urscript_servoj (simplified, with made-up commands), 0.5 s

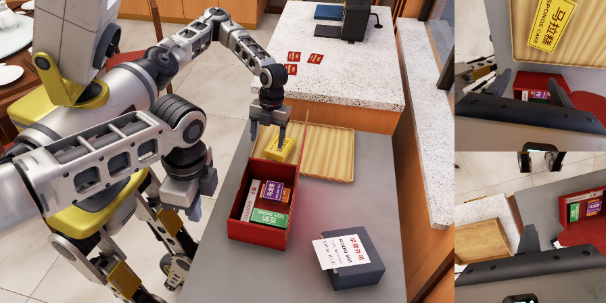R joints 134 31 -109 113 -54 82 -118, 347 -91 1112, 0 0 -100, -19 98 0, 0. L joints 50 92 -61 124 92 -76 -56, 311 354 916, 1 -14 -99, 100 4 0, 75. Torso joints 415. Base. Camera 579 -376 1600, -36 64 -69, 89 46 -4
right: servoj([2.3347, 0.5442, -1.9031, 1.9680, -0.9416, 1.4340, -2.0654])
right: rq_move(255)
left: servoj([0.8791, 1.6080, -1.0668, 2.1669, 1.6016, -1.3232, -0.9801])
left: rq_move(81)
set_torso([0.415])
set_base([0.000, 0.000, 0.0000])

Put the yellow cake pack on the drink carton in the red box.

right: servoj([2.3353, 0.5448, -1.9032, 1.9689, -0.9420, 1.4339, -2.0651])
left: servoj([0.8036, 1.6210, -1.1222, 1.8568, 1.6549, -1.2326, -1.4059])
left: rq_move(46)
